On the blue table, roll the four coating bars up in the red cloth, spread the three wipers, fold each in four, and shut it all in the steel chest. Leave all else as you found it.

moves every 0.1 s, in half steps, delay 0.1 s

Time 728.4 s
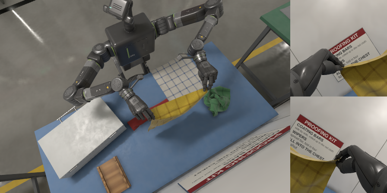C567 R498696304547571447540429442000t517550620i526557626m506546621r490543556l478542551e392709341 L570696341517571431475570566000t516456625i526453625m506454625r490457556l478458551e593680461

hold
hold
hold
hold
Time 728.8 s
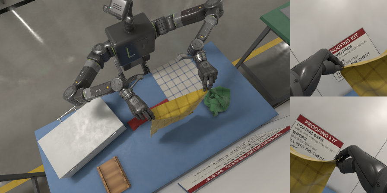C567 R498696304547571447540429442000t517550620i526557626m506546621r490543556l478542551e392709341 L570696341517571431475570566000t516456625i526453625m506454625r490457556l478458551e593680461

hold
hold
hold
hold
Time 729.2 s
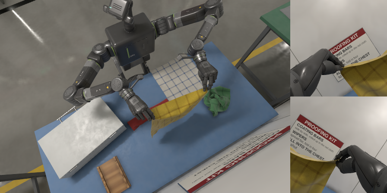C567 R498696304547571447540429442000t517550620i526557626m506546621r490543556l478542551e392709341 L570696341517571431475570566000t516456625i526453625m506454625r490457556l478458551e593680461

hold
hold
hold
hold
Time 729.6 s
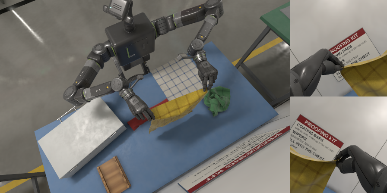C567 R498696304547571447540429442000t517550620i526557626m506546621r490543556l478542551e391709341 L570696341517571431475570566000t516456625i526453625m506454625r490457556l478458551e593680461

hold
hold
hold
hold
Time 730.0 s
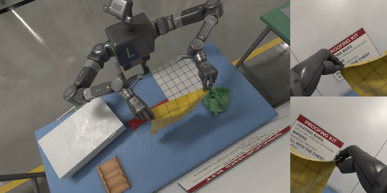C567 R498696304547571447540429442000t517550620i526557626m506546621r490543556l478542551e391709341 L570696341517571431475570566000t516456625i526453625m506454625r490457556l478458551e593680461

hold
hold
hold
hold
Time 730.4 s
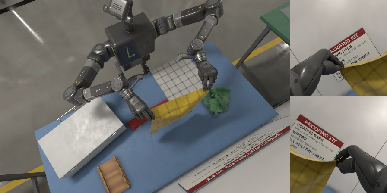C567 R498696304547571447540429442000t517550620i526557626m506546621r490543556l478542551e391709341 L570696341517571431475570566000t516456625i526453625m506454625r490457556l478458551e593680461

hold
hold
hold
hold
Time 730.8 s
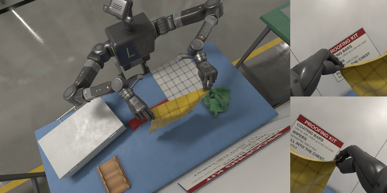C567 R498696304547571447540429442000t517550620i526557626m506546621r490543556l478542551e391709341 L570696341517571431475570566000t516456625i526453625m506454625r490457556l478458551e593680461

hold
hold
hold
hold
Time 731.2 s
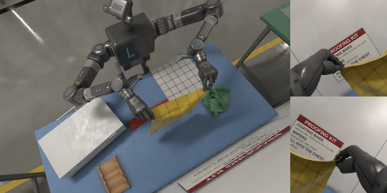C567 R498696304547571447540429442000t517550620i526557626m506546621r490543556l478542551e391709341 L570696341517571431475570566000t516456625i526453625m506454625r490457556l478458551e593680461

hold
hold
hold
hold
hold
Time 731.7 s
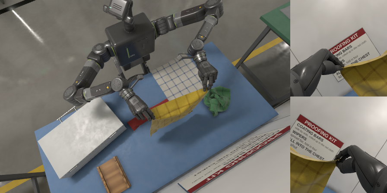C567 R498696304547571447540429442000t517550620i526557626m506546621r490543556l478542551e391709341 L570696341517571431475570566000t516456625i526453625m506454625r490457556l478458551e593680461

hold
hold
hold
R514498475498500499500 L512496476498500499500
R529496448496500499500 L528496450496498499500
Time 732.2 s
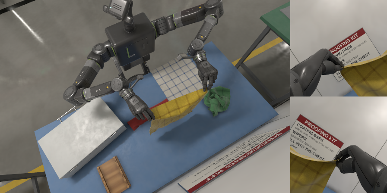C567 R499696304547570447540429442000t517550620i526557626m506546621r490543556l478542551e392709340 L570696341517571431475571566000t516456625i526453625m506454625r490457556l478458551e593680460

R536498431494502498500 L536498434494498498500
R537498429494502498500 L538498432494498498500e492504451
R535498432495500496500 L538496435494498498500e489502451
R534494437493500496500 L535494438493498496500e489506451
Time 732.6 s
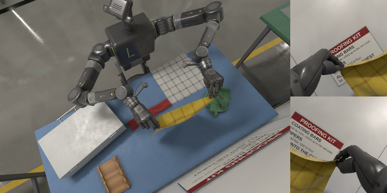C567 R506696289548568445539427444000t517550620i526557626m506546621r490543556l478542551e401711338 L577696327519568429475573564000t516456625i526453625m506454625r490457556l478458551e591680450

R534494437493502496500 L534494439493498496500e489510451
R536496436493502496500 L535496438493498496500
R535496435 L536496436
R535496435495500496500e552498495 L535496438495498496500
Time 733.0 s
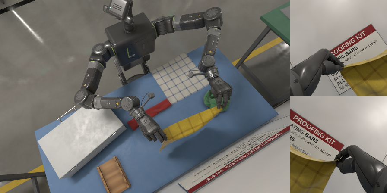C567 R514696275549565442537424447000t517550620i526557626m506546621r490543556l478542551e411711336 L585696314521565427476576560000t516456625i526453625m506454625r490457556l478458551e589683439

R534494437493500496500e554494496 L533494441493498496500
R530496444493502496500e552494498 L530498444493498496500
R528498450494502498500 L528500450494498498500
R525500456495500496500 L525500456494500498500
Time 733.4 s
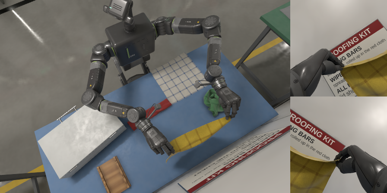C567 R521695262550562439535421449000t517550620i526557626m506546621r490543556l478542551e421710336 L592696301523562425476578557000t516456625i526453625m506454625r490457556l478458551e585686428

R521504460495500496500 L523502461494500498500
R519506463 L520504464
R517504465496500499500 L517504465496500499500
R517502465495500496500 L517504465494500498500
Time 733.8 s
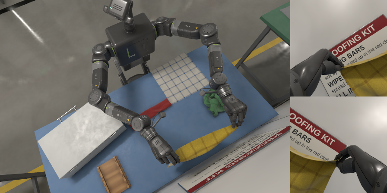C567 R526697253551560438534420451000t517550620i526557626m506546621r490543556l478542551e430710336 L597696292524560423477580555000t516456625i526453625m506454625r490457556l478458551e581691420

R520504464 L520506464
R522506466497500497500 L520504464494500498500
R518506470496500499500 L517504468
R514508472496500499500 L515506473496500499500
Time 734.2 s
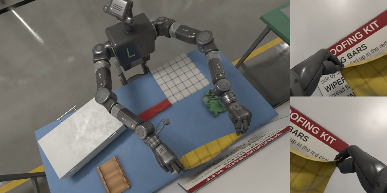C567 R530698245552557437533418453000t517550620i526557626m506546621r490543556l478542551e441708338 L601698284524557421478582553000t516456625i526453625m506454625r490457556l478458551e575696412

R511510481 L511506481
R505506488 L508510488
R502508494 L504508493
R500506497498502499500 L500512497
